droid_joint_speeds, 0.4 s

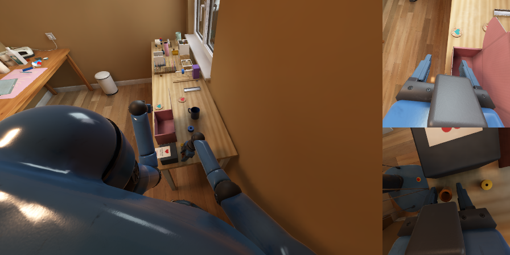R joints -47 35 48 25 -79 -83, 395 264 33, -25 34 -91, 80 59 0, 49. L joints 42 11 122 -3 -86 -9, 463 574 273, 51 52 -69, 61 -78 -14, 71. Torso joints 684. Base. Camera 95 36 842, 53 29 -79, 48 -88 0

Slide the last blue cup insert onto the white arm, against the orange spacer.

[0.00, 0.00, 0.00, 0.00, -0.01, 0.00, 1.00, 0.00, 0.00, 0.00, 0.00, 0.00, 0.00, 0.24, 0.000, 0.000, 0.000, 0.000]
